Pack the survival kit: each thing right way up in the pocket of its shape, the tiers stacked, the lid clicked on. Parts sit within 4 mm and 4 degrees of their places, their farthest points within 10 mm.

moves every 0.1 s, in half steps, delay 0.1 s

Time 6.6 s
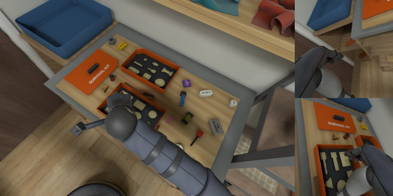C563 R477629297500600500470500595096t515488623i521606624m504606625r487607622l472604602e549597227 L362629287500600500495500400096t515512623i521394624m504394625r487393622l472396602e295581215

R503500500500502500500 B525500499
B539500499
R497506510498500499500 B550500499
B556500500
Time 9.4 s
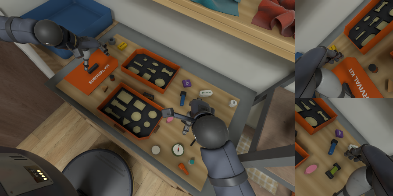C563 R546629292500600500537500593096t515488623i521606624m504606625r487607622l472604602e558596192 L451629358500600500433500425096t515512623i521394624m504394625r487393622l472396602e354581344

R496498502 L494500501
hold
hold
hold
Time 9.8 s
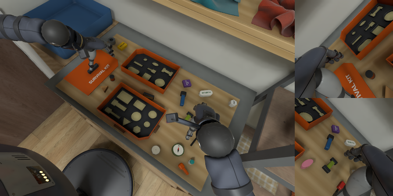C563 R547629291500600500539500592096t515488623i521606624m504606625r487607622l472604602e558597191 L453629358500600500432500427096t515512623i521394624m504394625r487393622l472396602e355581344

hold
hold
Li501500500r500505501
Lm501500500r500528499l501515506
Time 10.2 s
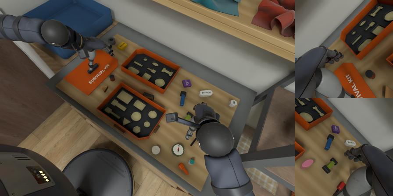C563 R547629291500600500539500592096t515488623i521606624m504606625r487607622l472604602e558597191 L453629358500600500432500427096t515512623i521394624m504394625r487393622l472396602e355581344

Li502500500m502500500r501560478l505546502
Lr502559452l507563478
Lr503535447l506548454
Lr502509466l503520458
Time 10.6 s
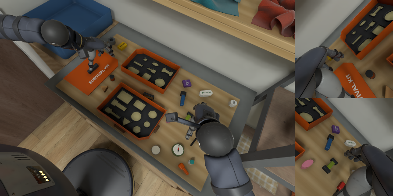C563 R547629291500600500539500592096t515488623i521606624m504606625r487607622l472604602e558597191 L453629358500600500432500426096t515512623i523394624m506394625r490458589l477453595e355581344

Ll500500479
Lr500500497l500498494
Ll500499497
Ri501500500r500495501 Ll501500497
Rm501500500r500472499l501485506 Ll501500499
